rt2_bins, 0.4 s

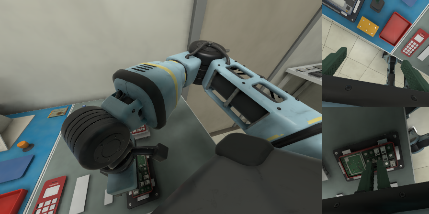R 331 -46 58, -4 -12 -99, -93 37 0, 8. L 417 364 213, 0 0 -100, 0 -100 0, 110. Base. Head -35 43. Camera 215 -48 403, 60 -42 -68, -57 -82 0

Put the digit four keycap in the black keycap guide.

0 125 138 122 128 129 136 242 128 128 128 128 128 128 0 128 128 128 128 128
